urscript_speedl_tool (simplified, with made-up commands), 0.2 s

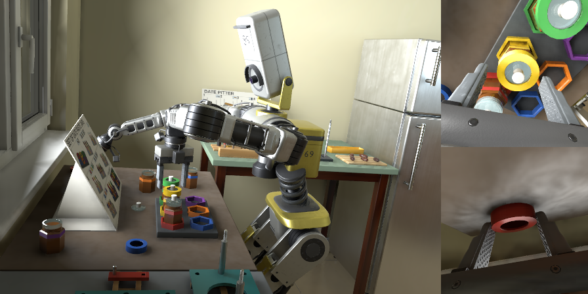R -532 522 1616, -65 74 -15, 22 0 -98, 55. L -111 420 1221, 0 100 0, 87 0 49, 69. Base. Camera 544, 2 23 97, 99 -10 0

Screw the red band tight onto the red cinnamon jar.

right: speedl(in_tool([0.000, 0.000, 0.000, 0.00, 0.00, 0.00]), a=5)
right: rq_move(154)
left: speedl(in_tool([-0.051, -0.147, -0.157, 0.01, 0.01, -1.05]), a=5)
left: rq_move(96)
set_base([0.000, 0.000, 0.00])
